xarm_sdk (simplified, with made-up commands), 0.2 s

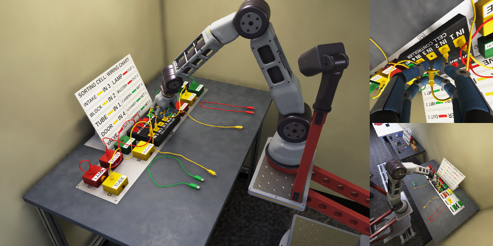R 872 19 124, 37 -22 -90, 54 84 1, 5, tips 18 -10 147, 18 10 146, -18 12 147, -18 -12 147. Base. Camera 270 1028 930, 35 -72 -60, -91 -42 -2
arm.set_servo_cartesian([871.9, 18.8, 123.8, 179.1, 25.5, 146.8])
arm.set_gripper_position(32)
arm.move_thumb(18.3, -10.3, 146.7)
arm.move_index(18.4, 10.5, 146.3)
arm.move_middle(-18.4, 12.2, 147.2)
arm.move_ring(-18.4, -12.4, 147.2)
base.move(0.0, 0.0, 0.0)

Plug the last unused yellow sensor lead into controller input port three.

arm.set_servo_cartesian([871.4, 19.6, 110.8, 179.2, 25.7, 147.0])
arm.set_gripper_position(33)
arm.move_thumb(18.3, -9.5, 146.4)
arm.move_index(18.4, 10.6, 146.3)
arm.move_middle(-18.4, -6.8, 138.2)
arm.move_ring(-18.4, 6.6, 139.2)
base.move(0.0, 0.1, 0.0)
